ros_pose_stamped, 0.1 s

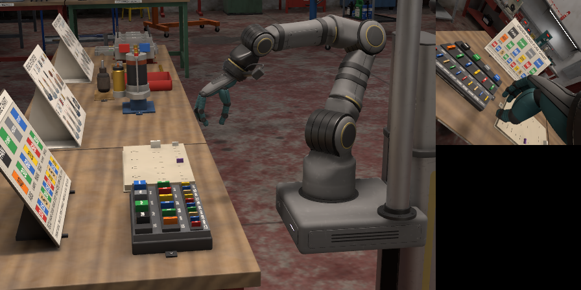R 347 2 188, 1 0 -100, 100 -1 1, 25, tips 12 21 104, 20 59 106, 5 58 105. Base. Camera 534 1672 628, -11 -95 -29, -99 12 -1
pose: {position: {x: 0.3472, y: 0.0022, z: 0.1881}, orientation: {x: 0.711, y: 0.704, z: 0.003, w: 0.003}}
gripper: {position: 0.0250}
thumb: {thumb_x: 0.0125, thumb_y: 0.0207, thumb_z: 0.1042}
index: {index_x: 0.0205, index_y: 0.0586, index_z: 0.1056}
middle: {middle_x: 0.0052, middle_y: 0.0579, middle_z: 0.1054}
base: {forward: 0.0000, left: 0.0000, turn_left: 0.000}

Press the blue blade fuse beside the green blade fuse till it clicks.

pose: {position: {x: 0.3462, y: 0.0000, z: 0.1876}, orientation: {x: 0.704, y: 0.710, z: 0.001, w: 0.002}}
gripper: {position: 0.0249}
thumb: {thumb_x: 0.0124, thumb_y: 0.0208, thumb_z: 0.1042}
index: {index_x: 0.0206, index_y: 0.0583, index_z: 0.1055}
middle: {middle_x: 0.0053, middle_y: 0.0578, middle_z: 0.1054}
base: {forward: 0.0001, left: 0.0002, turn_left: -0.001}
